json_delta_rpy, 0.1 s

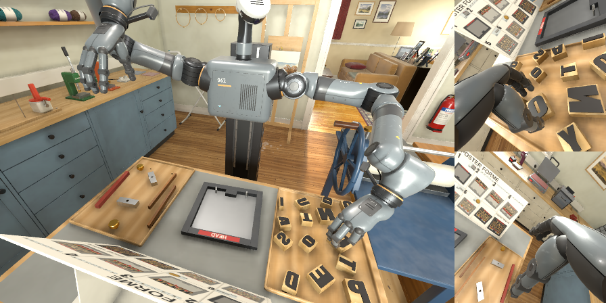R 508 -232 393, 0 0 -100, 100 0 0, 96, tips 17 -13 122, 29 106 123, 6 107 125, -18 107 121. L 524 417 51, 0 0 -100, -68 73 0, 57, tips 17 -10 124, 27 -83 125, 6 -83 124, -13 -40 67. Base. Camera 945 201 538, -80 -23 -55, -29 96 2

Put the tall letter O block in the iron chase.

{"left": {"position": {"x": 0.1, "y": 0.0, "z": -2.2}, "grip": 0.60}}
